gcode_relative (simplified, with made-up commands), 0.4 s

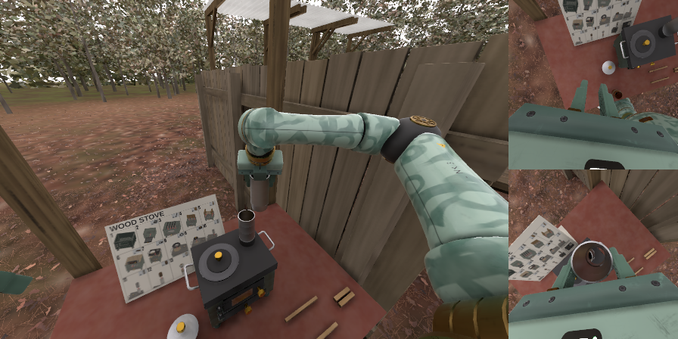R 495 -266 472, 36 -22 -91, -51 -86 1, 58. L 402 197 502, 30 -16 -94, -48 -88 0, 22. Base. Head -29 29. Camera 123 -44 754, 77 -42 -48, -48 -88 0

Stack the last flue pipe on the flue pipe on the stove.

T1 G91 G1 X22.4 Y30.8 Z-29.4 A0.3 B0.2 C0.4 S47.6
